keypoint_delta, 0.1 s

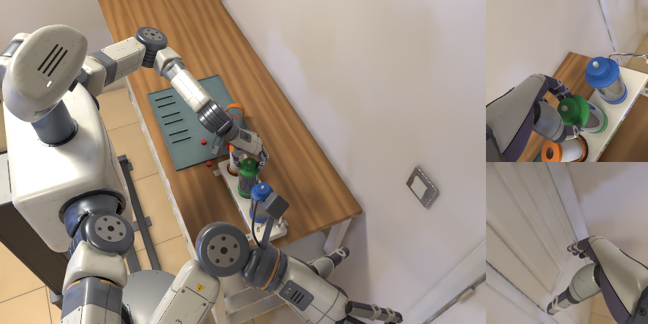R 183 602 219, 81 48 32, 43 -12 -90, 96, tips 15 -12 123, 21 106 124, 4 106 125, -13 107 122, -28 104 102. L 26 1082 781, -1 100 0, -100 -1 6, 48, tips 15 -15 124, 24 -78 125, 6 -78 125, -10 -40 66, -22 -39 60. Base. Camera 1269, 1 81 59, 100 -1 0

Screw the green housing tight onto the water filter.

R501501499 L501500499506501471496500531t500500500i500500500m500500500r500499499l500500500
